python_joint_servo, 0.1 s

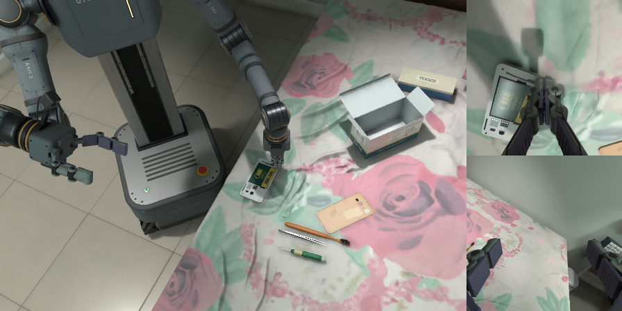R joints 39 4 107 56 -74 -57, 634 -60 560, 63 76 -13, 71 -50 50, 106. L joints -3 23 93 23 -90 -21, 412 336 27, 0 0 -100, 37 93 0, 0. Torso joints 554. Camera 1153 73 1204, -57 10 -82, 32 94 -11
right.servo_j([0.672, 0.073, 1.860, 0.977, -1.291, -0.986])
right.gripper.move(0.106)
left.servo_j([-0.045, 0.398, 1.626, 0.398, -1.576, -0.359])
left.gripper.move(0.000)
torso.move(0.554)

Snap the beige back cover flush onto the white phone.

right.servo_j([0.673, 0.072, 1.860, 0.976, -1.291, -0.986])
left.servo_j([-0.047, 0.401, 1.622, 0.401, -1.571, -1.102])
left.gripper.move(0.001)
